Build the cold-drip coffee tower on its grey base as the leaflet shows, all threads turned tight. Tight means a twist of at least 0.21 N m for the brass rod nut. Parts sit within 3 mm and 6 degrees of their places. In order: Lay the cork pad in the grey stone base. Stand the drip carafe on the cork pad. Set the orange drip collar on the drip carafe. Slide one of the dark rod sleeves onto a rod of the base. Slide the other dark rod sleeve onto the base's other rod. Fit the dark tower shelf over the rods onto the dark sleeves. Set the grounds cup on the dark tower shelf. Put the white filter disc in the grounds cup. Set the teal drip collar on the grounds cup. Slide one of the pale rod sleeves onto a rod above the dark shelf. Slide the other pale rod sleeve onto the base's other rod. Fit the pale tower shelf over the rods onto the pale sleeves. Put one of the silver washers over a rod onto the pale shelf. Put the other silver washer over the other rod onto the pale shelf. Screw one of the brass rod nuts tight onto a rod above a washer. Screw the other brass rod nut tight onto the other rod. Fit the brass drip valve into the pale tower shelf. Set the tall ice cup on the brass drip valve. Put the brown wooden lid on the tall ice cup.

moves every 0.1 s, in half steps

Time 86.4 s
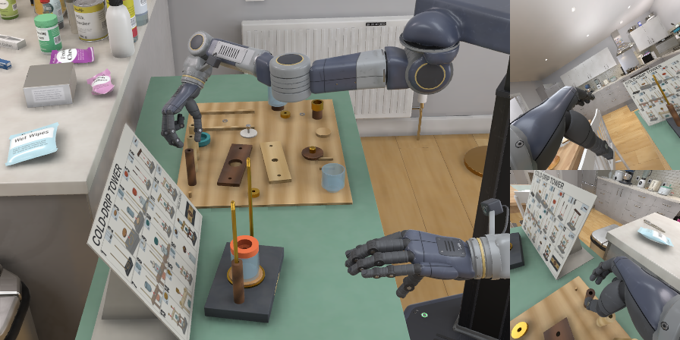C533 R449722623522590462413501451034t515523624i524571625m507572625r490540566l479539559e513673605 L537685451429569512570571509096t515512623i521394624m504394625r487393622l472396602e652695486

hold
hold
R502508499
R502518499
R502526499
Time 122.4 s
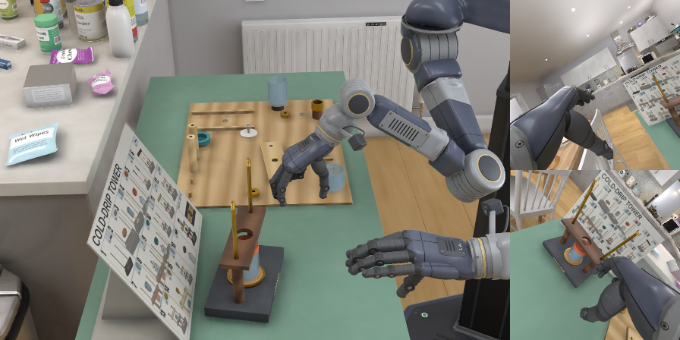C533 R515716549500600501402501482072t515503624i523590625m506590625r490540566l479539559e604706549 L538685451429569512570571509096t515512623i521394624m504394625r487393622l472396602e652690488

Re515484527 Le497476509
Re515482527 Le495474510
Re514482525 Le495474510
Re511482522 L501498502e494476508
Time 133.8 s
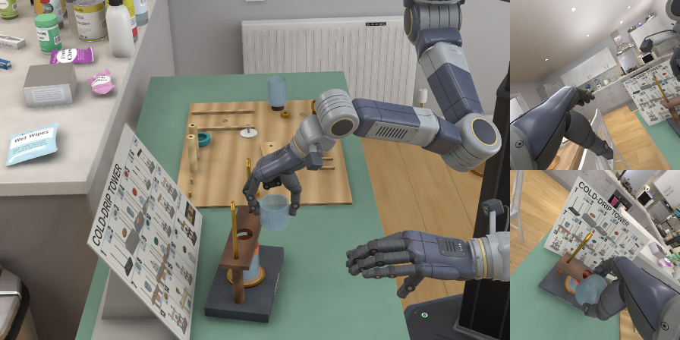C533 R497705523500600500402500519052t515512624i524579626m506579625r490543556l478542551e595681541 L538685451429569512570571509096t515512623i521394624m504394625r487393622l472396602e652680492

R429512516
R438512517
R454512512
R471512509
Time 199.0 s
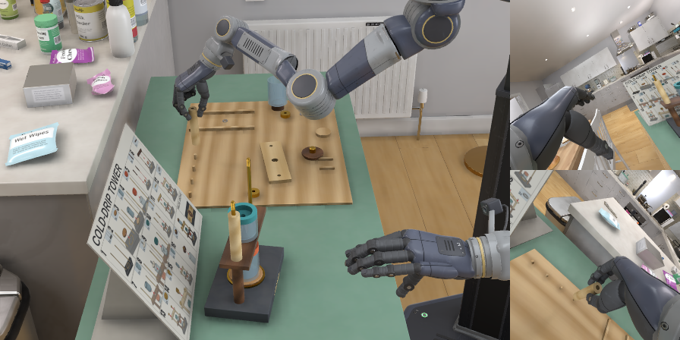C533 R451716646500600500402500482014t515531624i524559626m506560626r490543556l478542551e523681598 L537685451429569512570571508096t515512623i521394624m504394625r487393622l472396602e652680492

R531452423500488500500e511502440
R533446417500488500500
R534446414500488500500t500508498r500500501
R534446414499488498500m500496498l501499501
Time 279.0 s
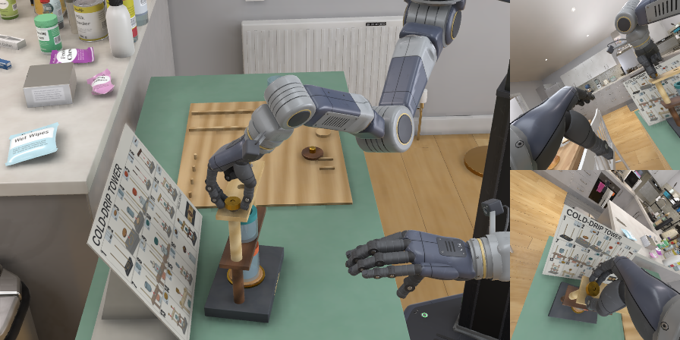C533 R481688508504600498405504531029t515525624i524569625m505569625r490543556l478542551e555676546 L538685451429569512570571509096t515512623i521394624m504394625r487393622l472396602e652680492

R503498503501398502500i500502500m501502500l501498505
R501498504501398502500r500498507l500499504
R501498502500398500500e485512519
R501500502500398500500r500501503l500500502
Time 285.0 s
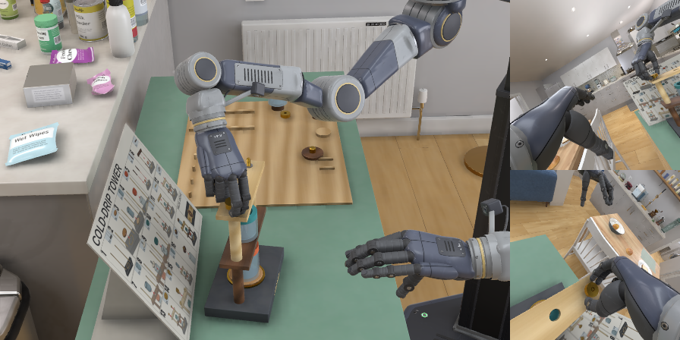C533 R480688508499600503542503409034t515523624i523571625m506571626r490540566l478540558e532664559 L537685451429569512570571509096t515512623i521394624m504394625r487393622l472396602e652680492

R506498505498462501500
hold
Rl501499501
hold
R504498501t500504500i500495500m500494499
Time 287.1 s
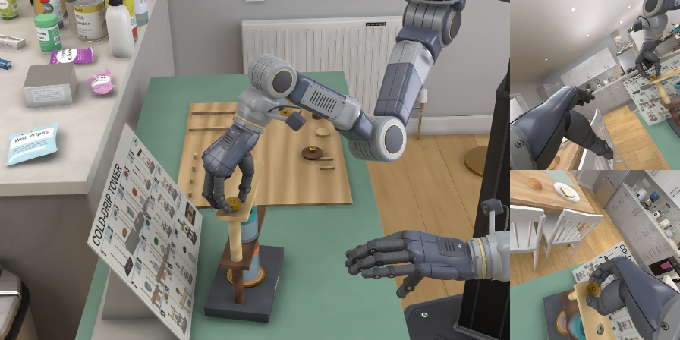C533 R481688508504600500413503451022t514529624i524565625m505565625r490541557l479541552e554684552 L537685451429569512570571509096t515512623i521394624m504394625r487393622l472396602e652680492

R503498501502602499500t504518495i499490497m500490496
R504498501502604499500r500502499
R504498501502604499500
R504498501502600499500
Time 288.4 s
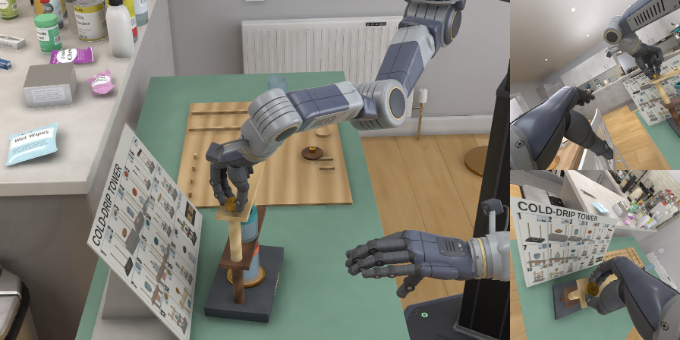C533 R480688508502600497438504578022t515528624i524565625m506565625r490543556l478541551e550659542 L538685451429569512570571509096t515512623i521394624m504394625r487393622l472396602e652680492

R504498501500488500500t500499500i500501500m500501500
R504498501500464500500t500498500i500502500m500502500
R503498501500438500500t500497500i500503500m500503500
R503500501498416501500t500495500i500504500m500504500r500499501l500499501e531574513
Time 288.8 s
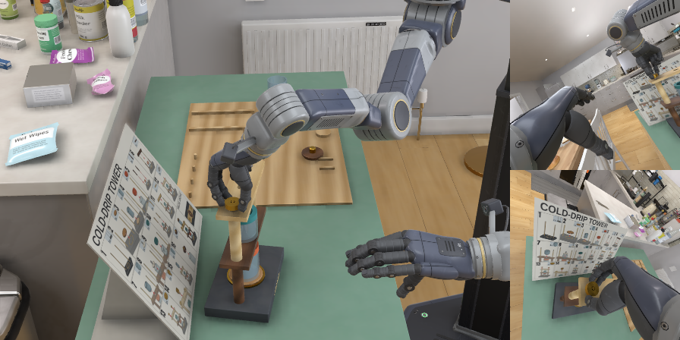C533 R481688508503600497420504560028t515526624i525568625m505568625r490543556l478541551e553668543 L538685451429569512570571509096t515512623i521394624m504394625r487393622l472396602e652680492

R503500501498402501500t500496500i499504500m500504500r500499502l500499504
R501498504501398502500t500498500i499502500m501503500r500498506l500499503
R501498504501398502500m501501500r500499504l501499506
R501498504501396502500r500497504l501499504
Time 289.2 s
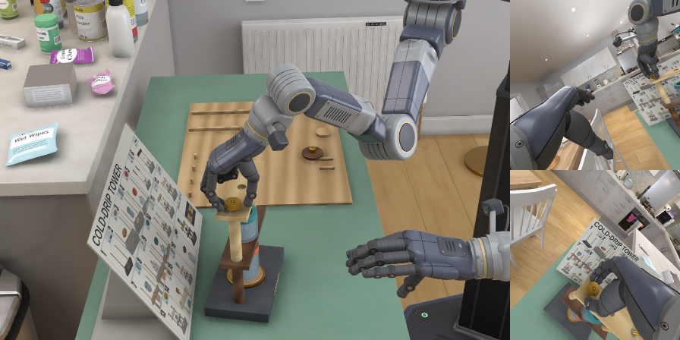C533 R481688508504600500401504488035t515522624i524572625m506572625r490541561l478540555e557681548 L538685451429569512570571509096t515512623i521394624m504394625r487393622l472396602e652680492

R501498504501396502500r500498503l501499504
R503498501500396500500r500499503
R503500501500396500500
R501500504498396501500
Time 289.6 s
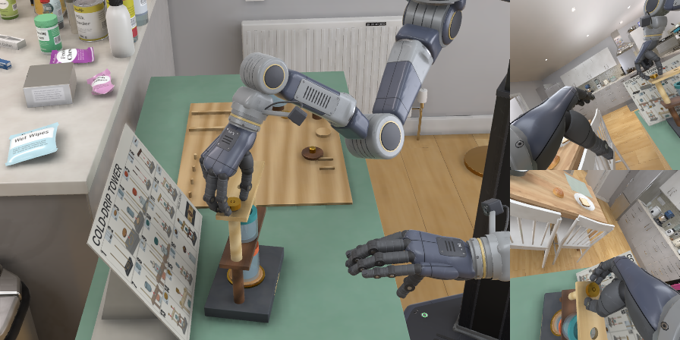C533 R481688508502600503439503421035t515522624i524571625m506572625r490539564l479539559e550682553 L538685451429569512570571509096t515512623i521394624m504394625r487393622l472396602e652680492

R501498504497396499500r500501501
R503498501499396498500r500501501
R503498503500402500500r500501501
R503498503500414500500
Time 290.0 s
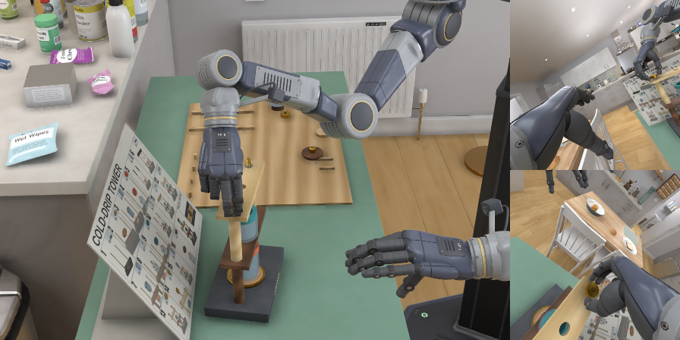C533 R480689508499600503511503401035t515522624i524571625m506572625r490540565l479539559e537671557 L537685451429569512570571509096t515512623i521394624m504394625r487393622l472396602e652680492

R505498503500424500500
R505498503500442500500
R503496503500472500500
hold
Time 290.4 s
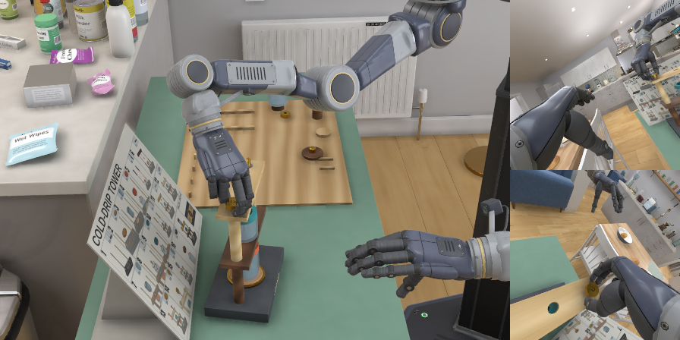C533 R480688508498600503551503414035t515522624i524571625m506572625r490540566l479539559e529658560 L537685451429569512570571509096t515512623i521394624m504394625r487393622l472396602e652680492

R505498503
hold
hold
Rt500505500i500495500m500495500
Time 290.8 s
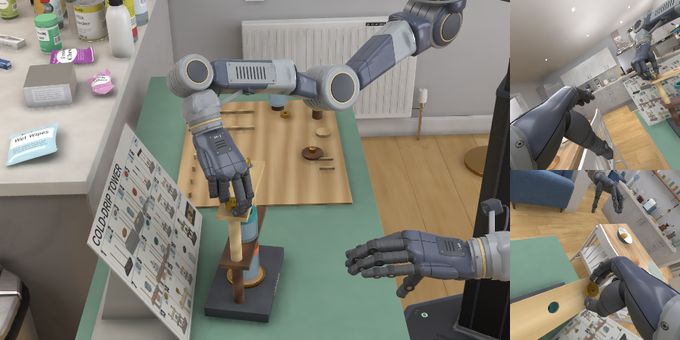C533 R480688508498600503551503414034t515522624i524571625m506572625r490540566l479539559e529658560 L537685451429569512570571508096t515512623i521394624m504394625r487393622l472396602e652680492

R505498503500502500500
R505498503500504500500t500505500i500494500m500495500
Rt500505500i500495500m500495500
R504500501500504500500t500506499i500497499m500497499
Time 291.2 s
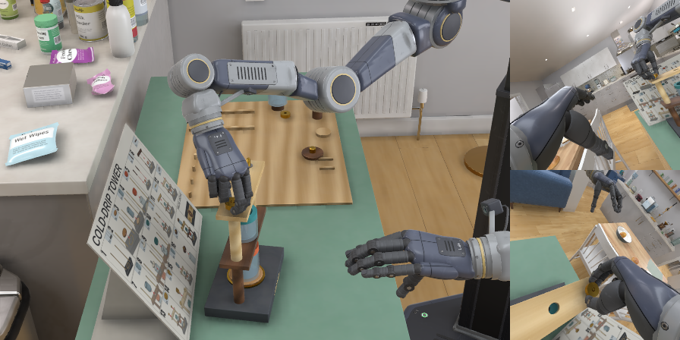C533 R480688508499600503549503413025t515526625i524565626m506566626r490540566l479539559e530659560 L537685451429569512570571508096t515512623i521394624m504394625r487393622l472396602e652680492

R504500501500508500500t502517495i499493498m499493497r500500498l500500498
R504498501500528500500t503527490i498489496m499489495r500500497
R504498501500552500500t503525491r500500497l501500497e535554483
R504498499500576500500i498488496m500488495r500500497
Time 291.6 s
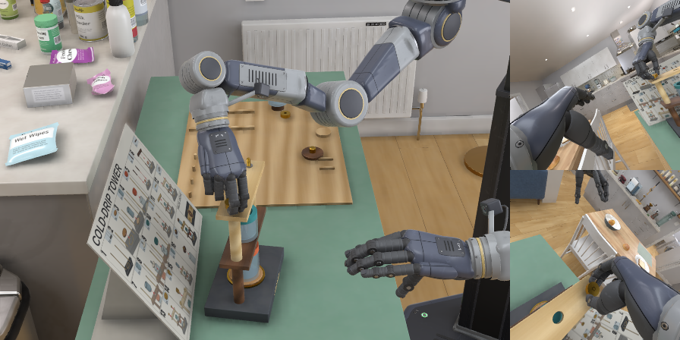C533 R480689508500600503522503402021t515529624i524565625m506565625r490540563l479539557e534666558 L537685451429569512570571508096t515512623i521394624m504394625r487393622l472396602e652680492

R504498499500594500500m500488496r500500497l501501497
R504498501500602500500t503523492m500489496r500500497
R504498501500604500500r500500497l500500498e562548478
R503498501500604500500t503522493i498489497r500501497l500500498
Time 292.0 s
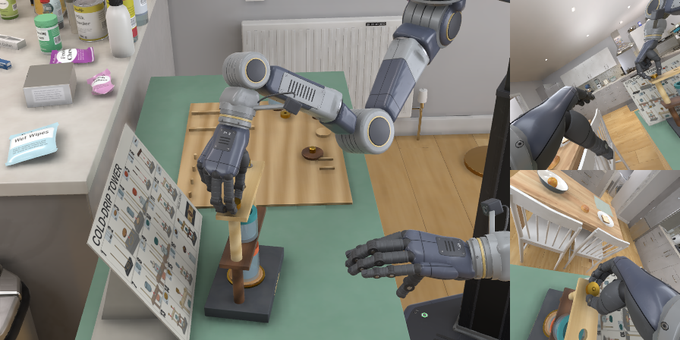C533 R481689508502600502448503414021t515529624i524565625m506565625r491540559l479540554e547680554 L537685451429569512570571508096t515512623i521394624m504394625r487393622l472396602e652680492

R503498501502602499500t503521493m500489496l500500498
R504498501502602499500l500501498
R504498501502604499500t503520494m500490496r499501499
R504498501502604499500r499501499l500501499
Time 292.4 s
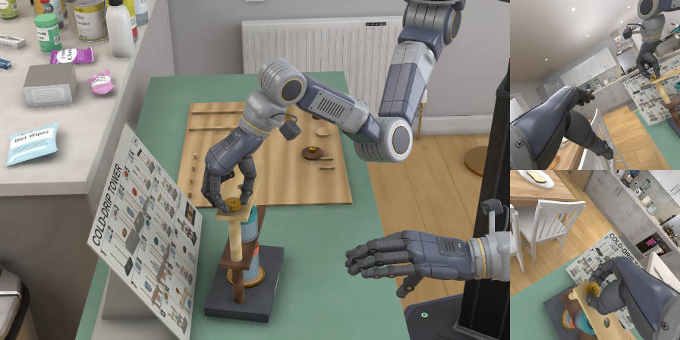C533 R481689508504600500403504475022t515529624i524565625m506566625r490541557l479541552e556683550 L537685451429569512570571508096t515512623i521394624m504394625r487393622l472396602e652680492

R504498501502604499500t502519494i499489497l500501499
R504498501502604499500
R505498503502600499500r500502499
R505498503503592501500
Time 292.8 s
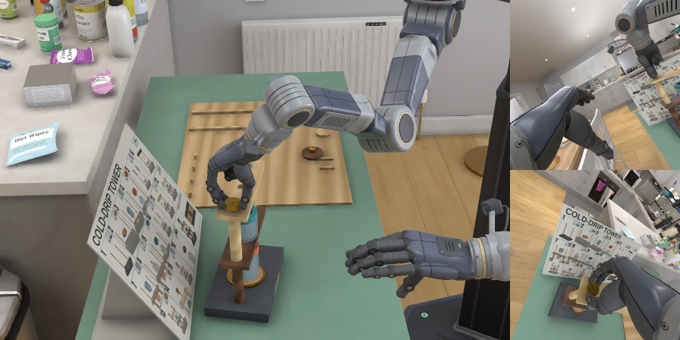C533 R481689508503600497413504549022t515529624i525565625m507566625r490543556l478541551e556674544 L537685451429569512570571509096t515512623i521394624m504394625r487393622l472396602e652680492

R503498501502582499500t502518495
R505498503500566500500m499490497
R505498503500534500500
hold
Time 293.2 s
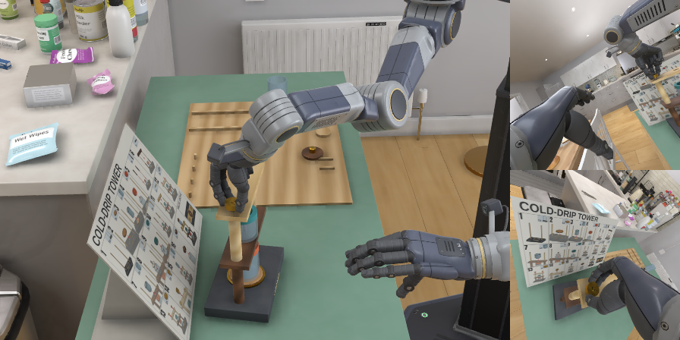C533 R480689508502600497438504578022t515528624i525565625m506565625r490543556l478541551e551660542 L537685451429569512570571509096t515512623i521394624m504394625r487393622l472396602e652680492

hold
Rt502515496i498492498m500493497
R505498503500494500500t501506499i499497499m500497499
R505498503500472500500t500499500i500501500m500501500
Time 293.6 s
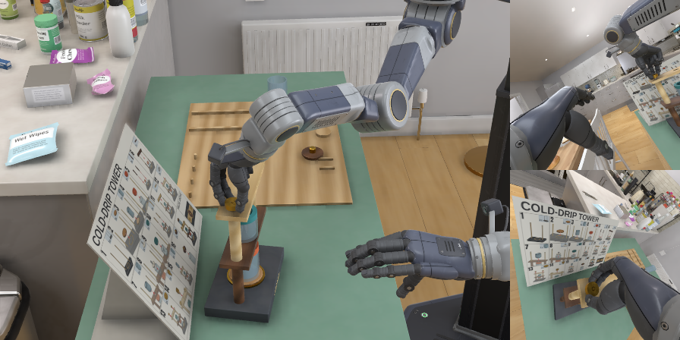C533 R480689508502600497434504575023t516528625i525566626m506566625r490543556l478541551e551660542 L537685451429569512570571509096t515512623i521394624m504394625r487393622l472396602e652680492

R504498501500446500500t499498500i500502500m500502500
R504498501500420500500t499497500i500502500m500503500
R503498501500404500500t499496500i500503500m500504500
R503500501500398500500t500496500i500504500m500504500r500498503l500500502
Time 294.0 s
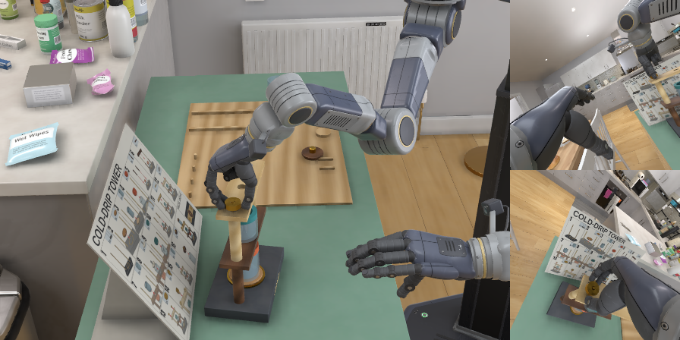C533 R481689508504600499403504522031t515524625i525569626m506570625r490543556l478541551e556675545 L538685451429569512570571509096t515512623i521394624m504394625r487393622l472396602e652680492

R501500502499396503500i499503500m500502500r500499503l500499503
R501498504499396503500r500498506l501498506
R501498504500398500500i499500500r500499503e484512517
R501498502500398500500l500500503
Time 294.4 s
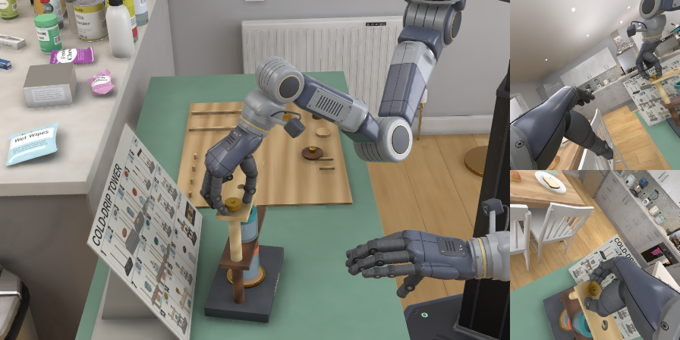C533 R481689508504600501415504447034t515522625i524572626m506571626r490541561l479539557e555683550 L538685451429569512570571509096t515512623i521394624m504394625r487393622l472396602e652680492

R501498502500396500500r500500502l500500502
R501498504500396500500
R503498503498396501500r500500502l501499502
R503500501498396501500r500500502
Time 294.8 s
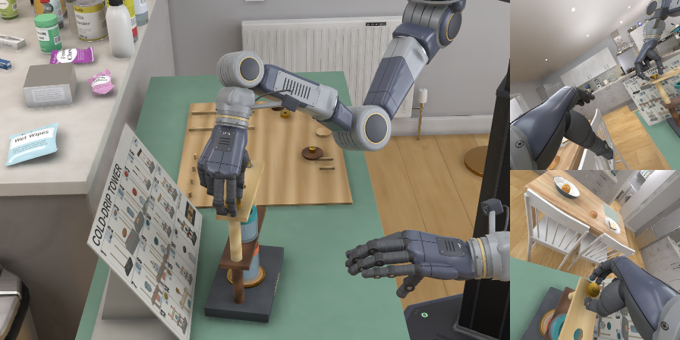C533 R481689508500600503478503403034t515522625i524572626m506571626r490541564l479539559e545678554 L537685451429569512570571509096t515512623i521394624m504394625r487393622l472396602e652680492

R503498501500400500500r500500502
R503498503500410500500
R503498503499422498500r500499501
R505498503500434500500
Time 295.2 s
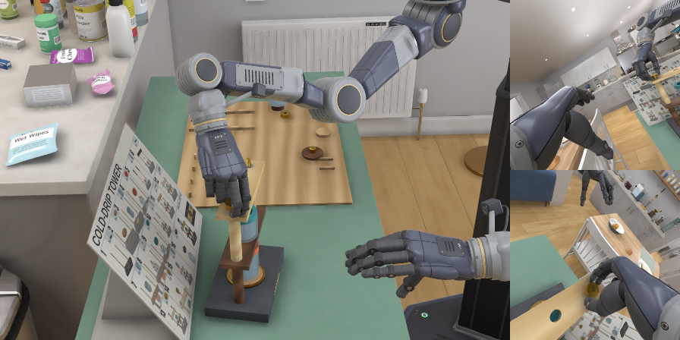C533 R480689508499600503541503409034t515522625i524572626m506571626r490540565l479539559e532664559 L537685451429569512570571509096t515512623i521394624m504394625r487393622l472396602e652680492

R505496503500462500500
R505498503
hold
hold
Rt500505500i500494500m501495500
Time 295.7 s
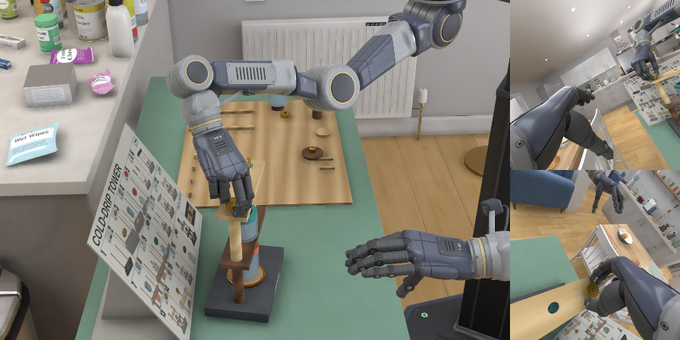C533 R480689508499600503551503414034t515522625i524572626m506571626r490540566l479539559e529658560 L537685451429569512570571508096t515512623i521394624m504394625r487393622l472396602e652680492

R503498503500502500500
R503498503500504500500t500505500i500493500m500495500
R505498503500504500500t500501500i500497500
Rt501511497i499494498m499495498r500500499l500501499
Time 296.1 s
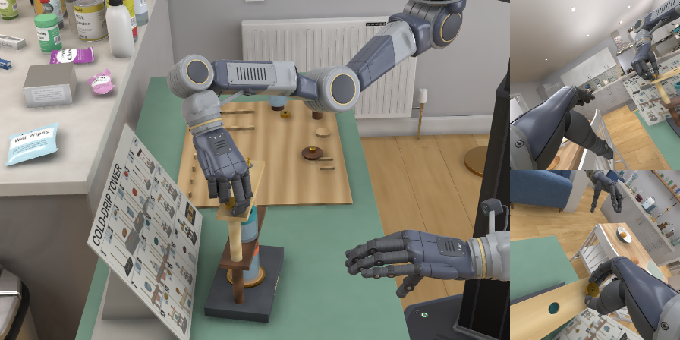C533 R480689508499600503549503413026t515525625i524566626m506567626r490540566l479539559e530659560 L537685451429569512570571508096t515512623i521394624m504394625r487393622l472396602e652680492

R504498501500508500500t502522493i499489496m500490496r500500497l500500498
R503498501500528500500t503527490i498487495m500488494l501500497
R503496501498552501500t502519494i499491497m500492497r500500497l501500497e536552482
R504496501500578500500t501517495r500500497
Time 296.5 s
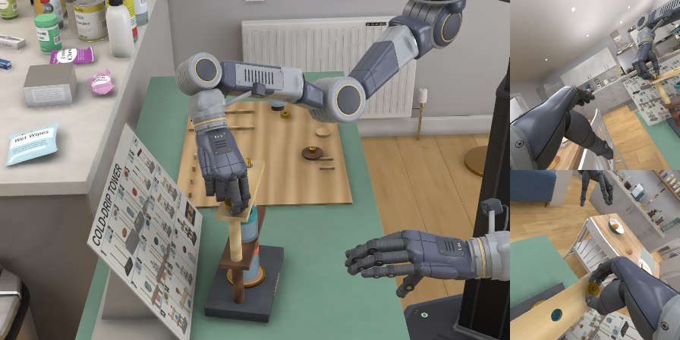C533 R480689508500600502530502405022t515528624i524565625m507566625r490540562l479539556e534666558 L537685451429569512570571508096t515512623i521394624m504394625r487393622l472396602e652680492

R503498501502596499500t502519494r500500497l500500498
R503498501500600500500t502521493i498490497m499490496r500500497l500500498
R503496501500602500500t503523492i498489496m499489495l500501498
R503498501502602499500i498488496r500501497l500501498
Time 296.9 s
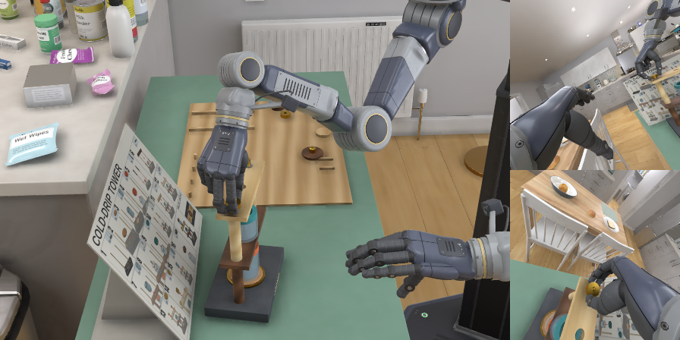C533 R481689508502600502457503410022t515528624i524565625m506566625r490540559l479539554e547680554 L538685451429569512570571509096t515512623i521394624m504394625r487393622l472396602e652680492

R503498501502602499500l500501498
R503496503500604500500t503523492
R503496503500604500500m500488496r499501499l500501499
R503498503502602499500
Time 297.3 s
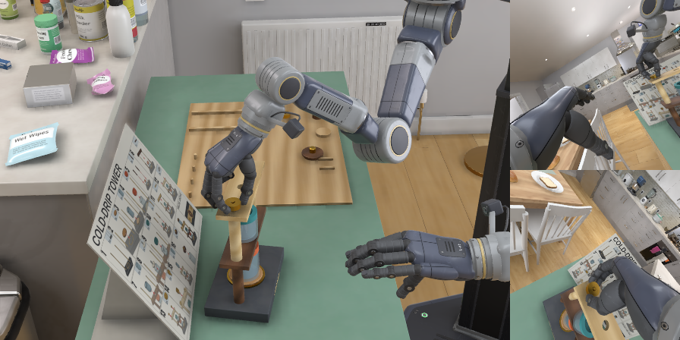C533 R481689508504600500406503467022t515529624i524565625m506566625r490541557l478541552e556683551 L537685451429569512570571509096t515512623i521394624m504394625r487393622l472396602e652680492

R503496503502602499500
R503498503501604497500r500502499l500501499
R503498503501602497500
R504496505502590499500
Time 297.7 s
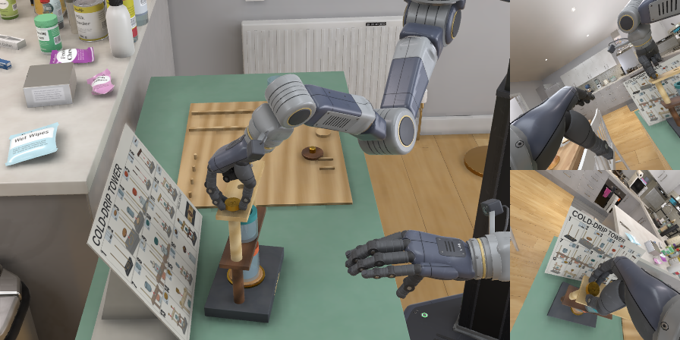C533 R480689508504600498409504542022t515529624i524565625m506566625r490543556l478542551e555673544 L537685451429569512570571509096t515512623i521394624m504394625r487393622l472396602e652680492

R504496505500578500500t502522493
R506496505499566498500
R506496505499538498500
Rt502521493i498489497m499490496
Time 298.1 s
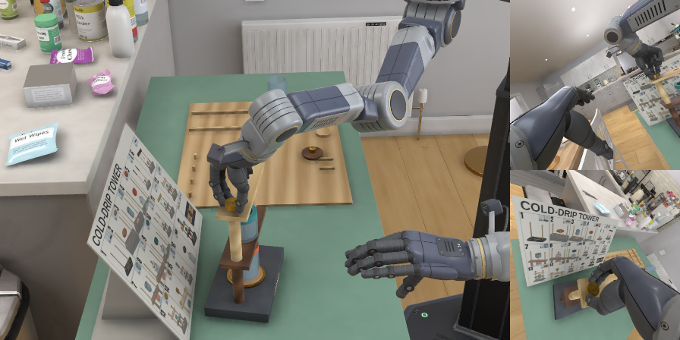C533 R480689508502600497438504578022t515528624i524565625m506566625r490543556l478542551e550660542 L537685451429569512570571509096t515512623i521394624m504394625r487393622l472396602e652680492

hold
Rt502520493
Rt501513496i498493498m500493497
R505498503500498500500t500503499i500498499m500498499
R505498503500488500500t500499500i500501500m500501500
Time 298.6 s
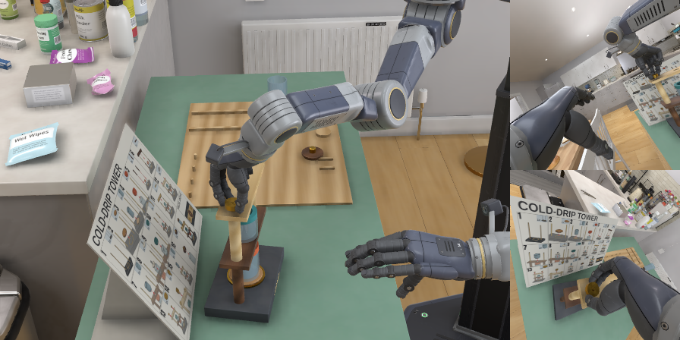C533 R480689508502600497437504578024t516527624i524566625m506566625r490543556l478542551e550659542 L537685451429569512570571509096t515512623i521394624m504394625r487393622l472396602e652680492

R505496503500466500500t500498500i500502500m500503500
R505498503498442501500t500497500i500503500m500504500
R503500501498418501500t500496500i500503500m500504500e533574513
R503500501500402500500i500503500m500502500
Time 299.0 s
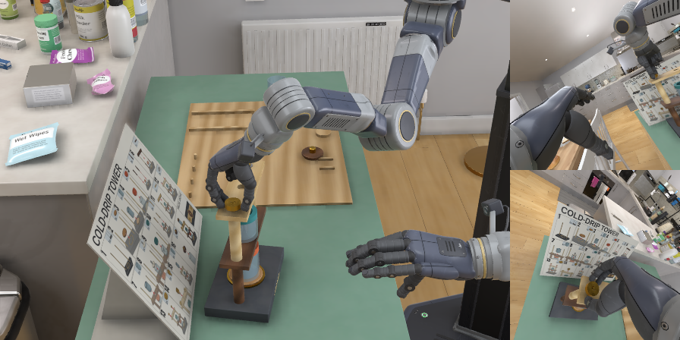C533 R481689508504600497408504538032t516523624i524570625m506571625r490543556l478542551e556672544 L538685451429569512570571509096t515512623i521394624m504394625r487393622l472396602e652680492

R503498501500398500500r500499502l500499501
R501498502501398502500t499499500r500498504l500498504
R501498504501396502500r500499503l501497504
R503500503501396502500i499500500r500499506l501499505
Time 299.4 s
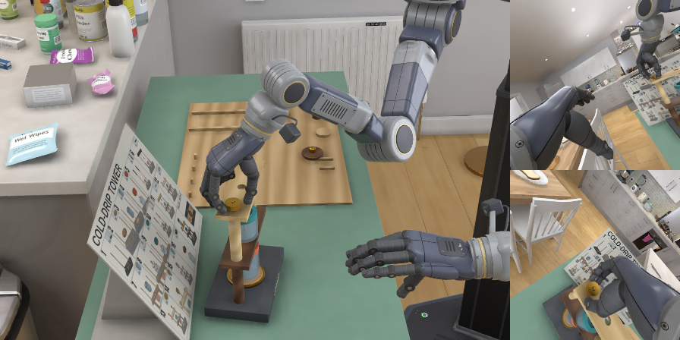C533 R481689508503600501408504461034t515522624i524571625m506571625r490541559l478539554e557682549 L538685451429569512570571509096t515512623i521394624m504394625r487393622l472396602e652680492

R501500502500398500500
R501500502500398500500m500501500r500500504l500500503
R503498501498396501500r500500502
R503498501498396501500r500500502l500500502
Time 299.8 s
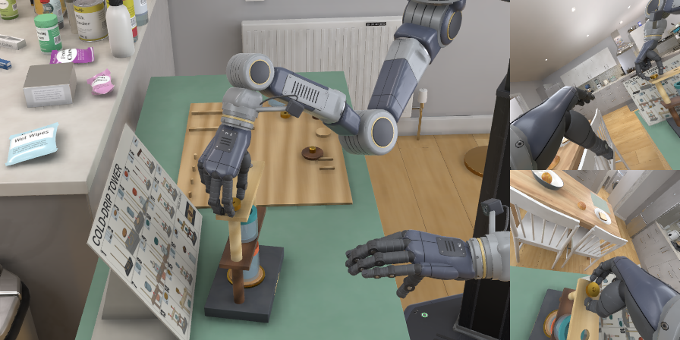C533 R481689508501600503462503408034t515522624i523571625m506572625r490541564l478539558e548680553 L537685451429569512570571509096t515512623i521394624m504394625r487393622l472396602e652680492

R503498503499396498500
R503498503499400498500l501500501
R503498503500410500500r500499501
R503498503500418500500
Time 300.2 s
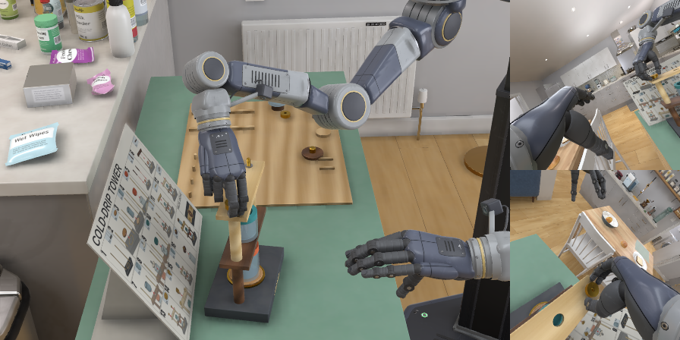C533 R480689508499600503532503405035t515522624i523571625m506572625r490540566l479539559e535668558 L537685451429569512570571509096t515512623i521394624m504394625r487393622l472396602e652680492

R505498503500440500500
R506496505498474501500
R505498503500494500500
hold
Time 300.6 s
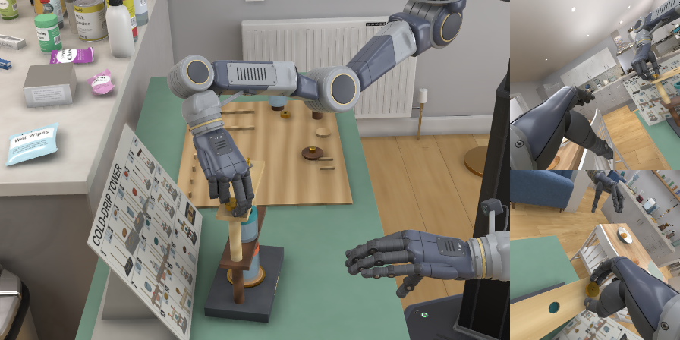C533 R480689508498600503550503414035t515522624i523571625m506572625r490540566l479539559e530659560 L537685451429569512570571508096t515512623i521394624m504394625r487393622l472396602e652680492

hold
hold
R504498501498502501500t500504500i500495500m500496500
hold
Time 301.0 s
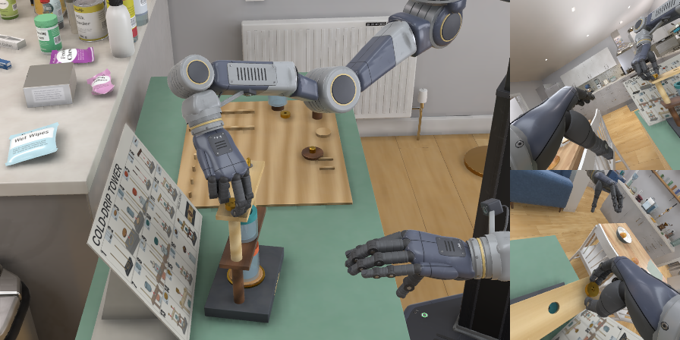C533 R480689508498600502549503413030t515524624i523568625m506570625r490540566l479539559e530659560 L537685451429569512570571508096t515512623i521394624m504394625r487393622l472396602e652680492

R504498501500502500500t500504500i500495500m501496500
R504498501500504500500t500504500i500495500m501496500
R505498503500504500500t500499500m500496500
R503498503500508500500t500501500i500499500m499500500
